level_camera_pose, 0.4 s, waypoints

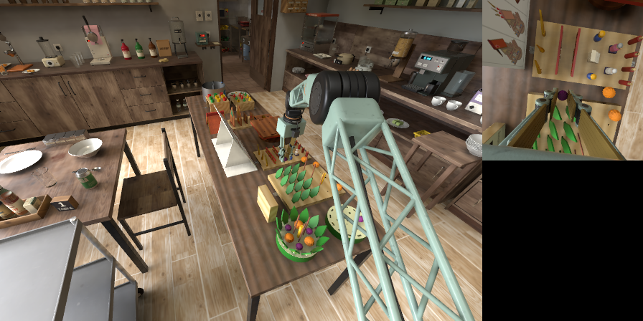R 252 709 875, 0 100 1, 94 0 33, 26. Base. Camera 788, 0 64 77, 100 0 0
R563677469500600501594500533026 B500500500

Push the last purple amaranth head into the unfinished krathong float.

R574661447500600500595500531024
